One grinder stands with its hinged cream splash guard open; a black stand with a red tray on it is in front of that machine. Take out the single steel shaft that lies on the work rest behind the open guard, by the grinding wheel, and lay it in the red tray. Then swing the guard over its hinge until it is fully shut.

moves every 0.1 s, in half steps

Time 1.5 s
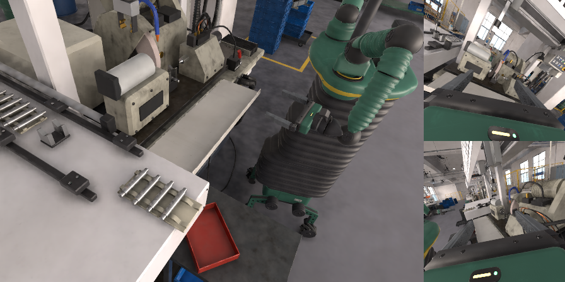C544 R621626674424507435435498576110e709573670 L575648456421507560556469577110e650575446

R502498499 L502498499
B502503500
B509511500
B517522500
R489496490 B524532500
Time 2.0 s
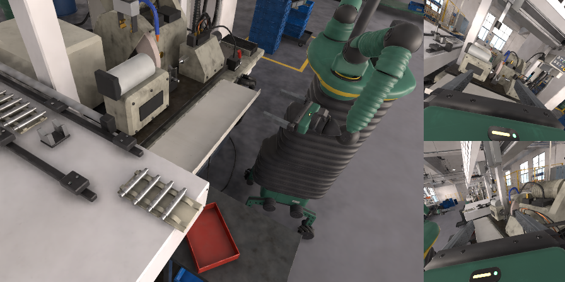C544 R617627672424506436435498576110e705573666 L571647452420507560556470577110e645575442

L484510483 B530540501
B535545501
B537547500
B536546500
B533543500
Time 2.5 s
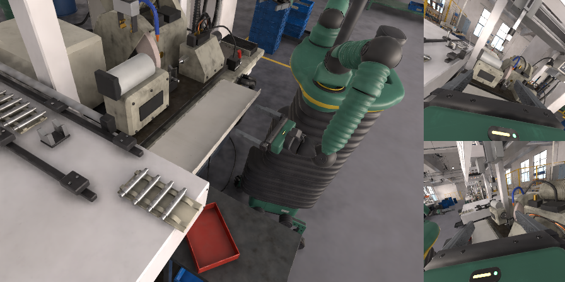C544 R589626647424508435435497576110e681572645 L544649428420507560556469577110e622576422

B529537500
B523528501
B515518501
B506508500
hold
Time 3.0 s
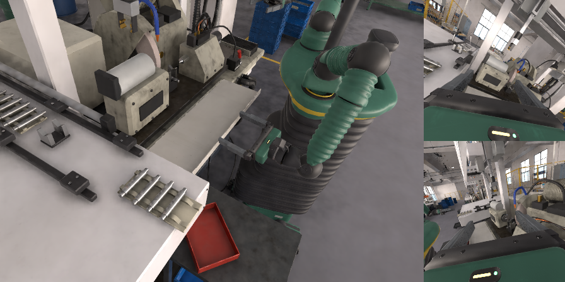C544 R578626638424508435435498576110e668574635 L532649419420507560555469577110e609575411

hold
hold
hold
hold
hold
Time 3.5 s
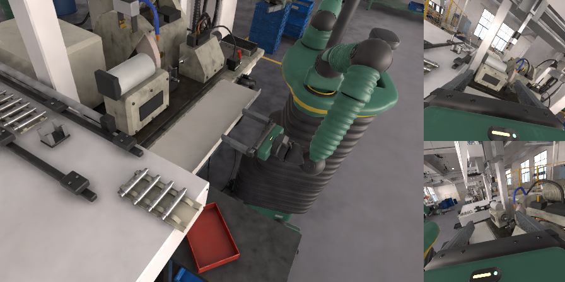C544 R579627640424507435435498576110e668573635 L534648421420507560556469577110e609575411

hold
hold
hold
hold
L489496518494502492460
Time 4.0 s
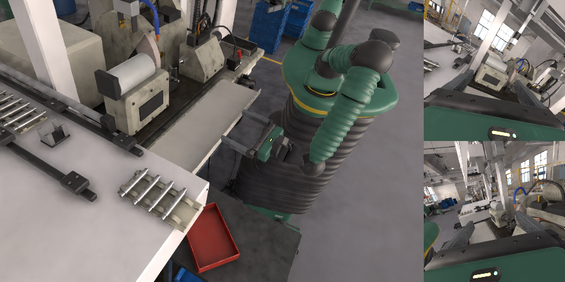C544 R579626639424507435435498576110e668573635 L534648420420507560556469577110e609575411

L474496534490506483460
L462496552487510475460
L457498565482512471460
L455500580482514469470
L458504587483512466500
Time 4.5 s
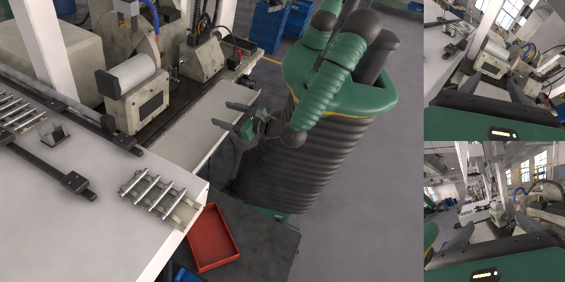C544 R579626640424507435435498576110e668573635 L523649437432534565555466576070e600562424

L459508595481512467500
L461510599482512469500
L464512600481510471500
L466514599480506474500
L466514601479504479500
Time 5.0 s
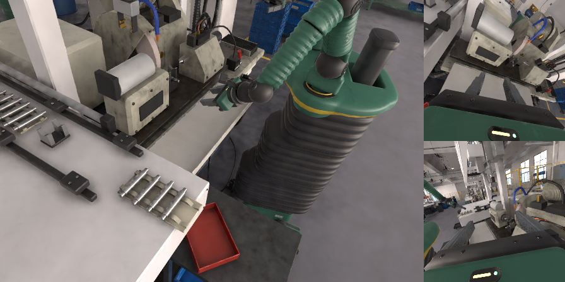C544 R579627640424507435435498576110e668573635 L512653463450561561552465578050e592552443

L466516601481504482500
L466516601481502487500
L466516601482502490500
L468518600482500495500
L468520600484498498500
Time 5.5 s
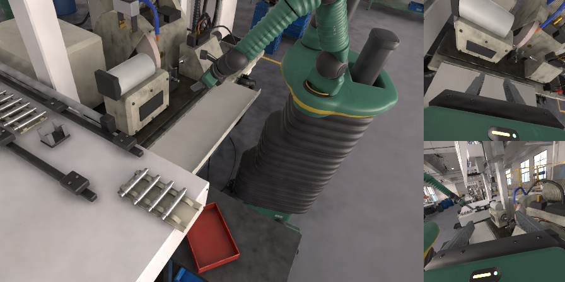C544 R579627640424507435435498576110e668573635 L503658491458575551550473582050e585549457

L468522600486498502500
L470522599486498504500
L472526598487498506500
L474530597488498508500
L478538598488498508500
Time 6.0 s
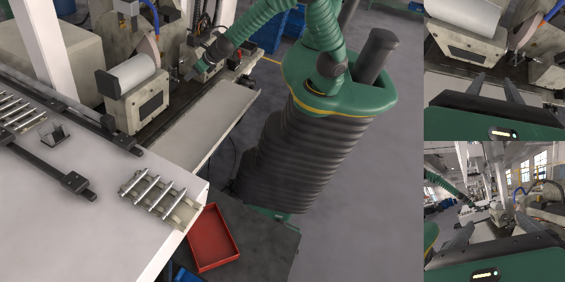C544 R579627640424507435435498576110e668573635 L495666518454579541550484585050e575553468

L482542596490498507500
L485544594490498507500e430574486
L484542591493496508500
L486548592493498510500
L489554593493498510500
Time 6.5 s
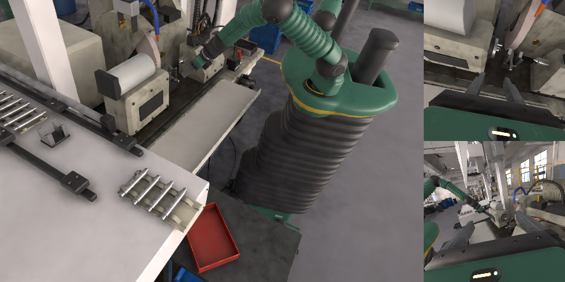C544 R579627640424507435435498576110e668573635 L491680543449579534549495587050e558571470

L488558591496498511500
L487562589499498513500
L486564585502498514500
L483564580505498515500
L482554563507498515500
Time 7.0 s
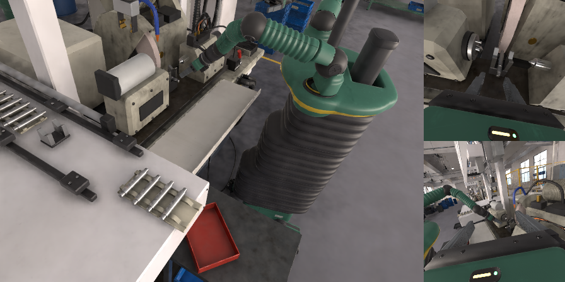C544 R579627640424507435435498576110e668572635 L487697567441574532548500588050e548594486

L485542544508500514500
L490522522
hold
L502498495501500502500
L502498495
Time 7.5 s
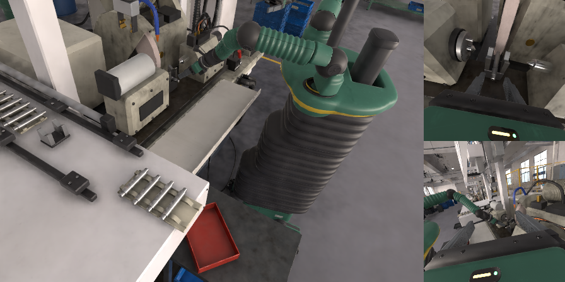C544 R579627640424507435435498576110e668572635 L485701572437569534548500588050e546604490

hold
L494508501
L483526506
L473544512
L466552517500502500500
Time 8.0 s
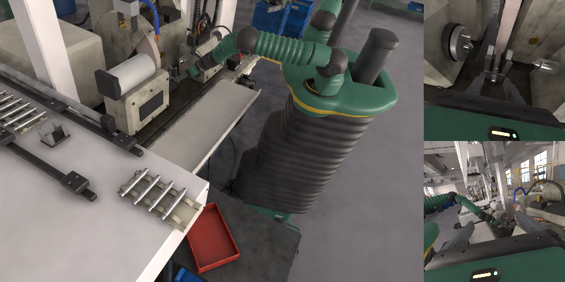C544 R579627640424507435435498576110e668572635 L480708574437570534548500588050e546609493

L468546517
L474532511
L484518507501500502460
L492508501501500502460
L499502498500500500460
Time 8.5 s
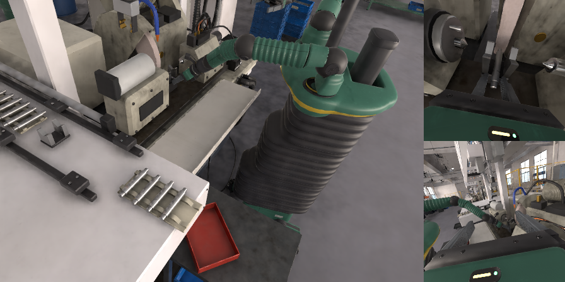C544 R579627640424507435435498576110e668572635 L475715577437570535549500587026e548619499

L501498497500500500467
L501496497
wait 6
L502494495
L504492494
hold
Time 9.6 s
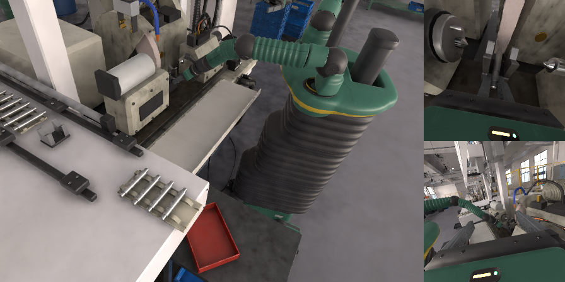C544 R579627640424507435435498576110e668572635 L475715577437570534549500587019e548618499

hold
L503492497
L505480496
L510466493
L524452485
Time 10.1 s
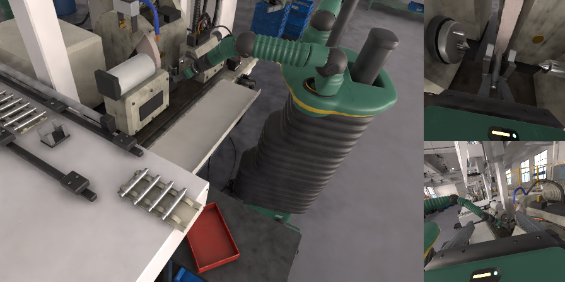C544 R579627640424507435435498576110e668572635 L476711576437570534548500587019e547615498

L538442476
L550444471
L553456467
L536474477
L513488490
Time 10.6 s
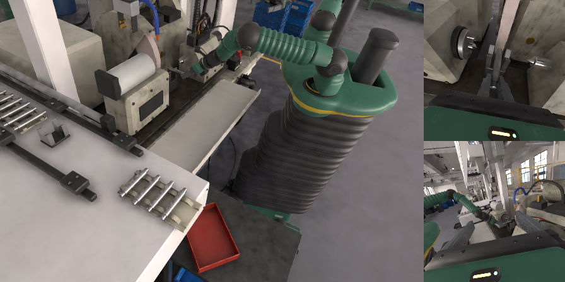C544 R579626640424507435435498576110e668572635 L487701570437570535549500587019e546603489

hold
hold
hold
L525490482501498502500
L549486463501496502500
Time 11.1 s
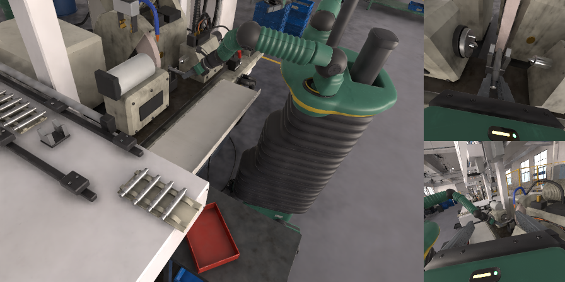C544 R579627640424507435435498576110e668573635 L488701569437570534548500588019e546603488

L564488438501488502500
L569492420501480502500
L566498407501472502500
L559504401500466500500
L551508403500462500500
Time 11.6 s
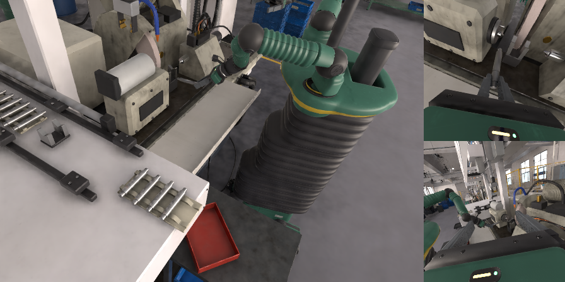C544 R579627640424507435435498576110e668572635 L505701547430569519527500596019e546600477

L543510406500462500500e499510492
L538512408501462502500
L536512409501462502500
L533512408500460500500
L531512407498460501500
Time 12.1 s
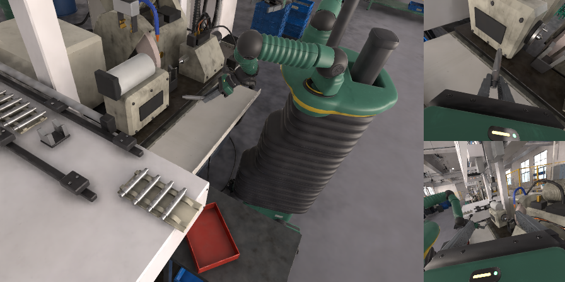C544 R579627640424507435435498576110e668572635 L514704524428569494492500600019e545604473

L530510405498460501500
L533510404499462503500
L532506400501462502500
L531506398500462500500
L529504395498460501500
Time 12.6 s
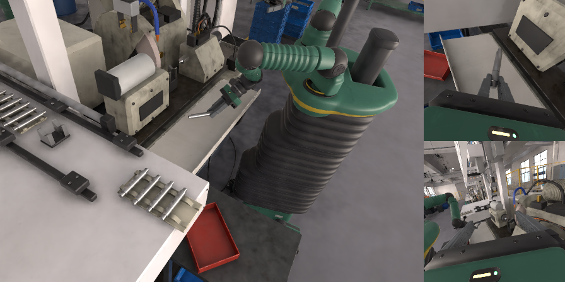C544 R579627640424507435435498576110e668572635 L522707499434569470459500591019e546609464

L530502390499460503500
L527498389499462503500
L525496386498462501500
L524494384498462501500
L524494384498462501500
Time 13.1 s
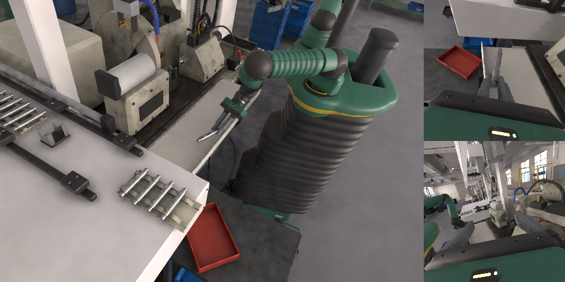C544 R579627640424507435435498576110e668573635 L529708470448569449430500571019e550609449

L524500384498464501500
L526510387498468501500
L528524391501470502500
L528536397501472502500e543528430
L531548403502476499500e554552425
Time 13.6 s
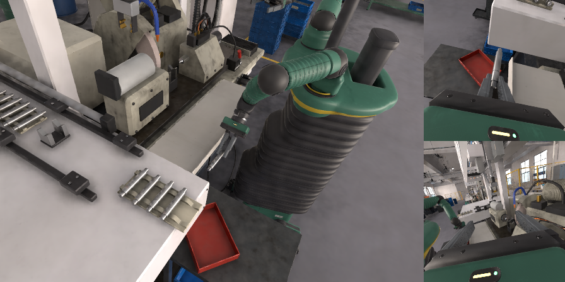C544 R579627640424507435435498576110e668573635 L535714441465569437413499549019e559610431

L531558409502480499500e568568421
L528566417502484499500e569574434
L525572425502486499500e568576447
L518576428502488499500e553562467
L512580429503490501500
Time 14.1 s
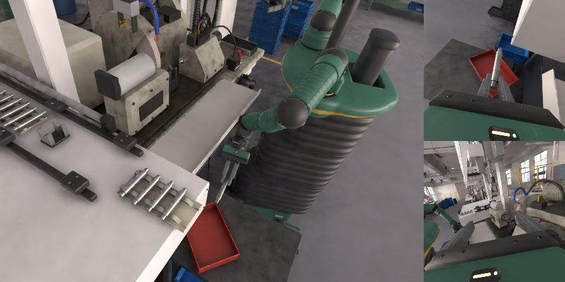C544 R579626640424507435435498576110e668573635 L541734420475572435407500536019e576627415

L502580431501492502500
L494580433500492500500
L487578431502492499500
L482576431503492501500
L477576434501492502500
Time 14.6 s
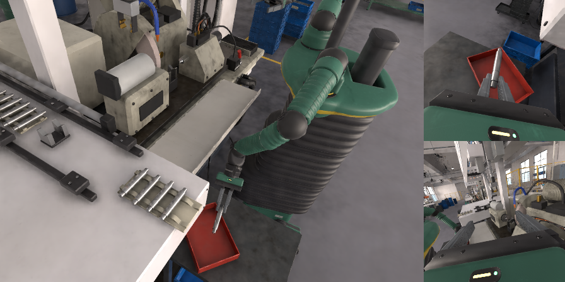C544 R579627640424507435435498576110e668573635 L538757401481573434404500528019e581639416

L474574437500494500500
L475560450500496500500
L477542464501498502500
L487520482
hold
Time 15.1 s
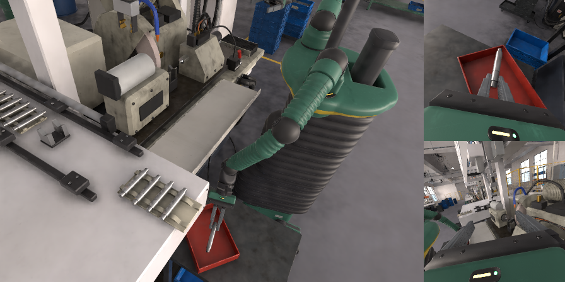C544 R579627640424507435435498576110e668573635 L534770391483574434403500525019e581651422

hold
L501494502498500501500
hold
L498504495
L493520485498500501500
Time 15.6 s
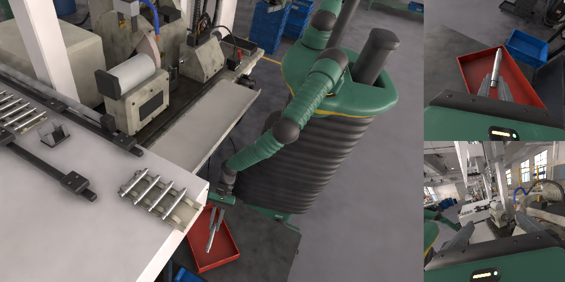C544 R579626640424507435435498576110e668573635 L533770390483573434403500525019e580652423

L491536480
L490546478
L493546484
L499538492
L501526497
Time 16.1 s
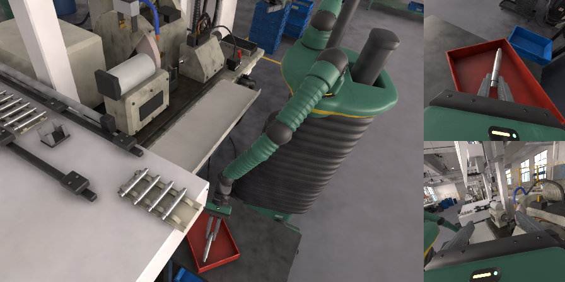C544 R579626640424507435435498576110e668573635 L531783386483573434403500524019e580664434

L502514499
L502506499498500501521
hold
L501500502500500500500
hold
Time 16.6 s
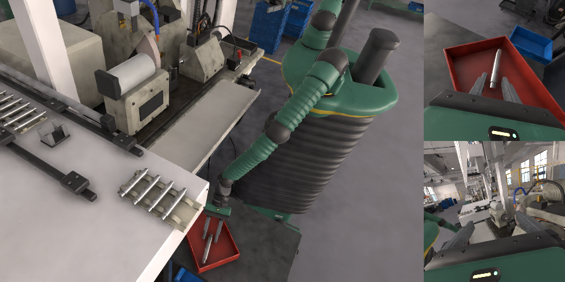C544 R579627640424507435435498576110e668573635 L531785386483573434403500525040e581667438

L502498499
hold
hold
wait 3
L501500502
hold
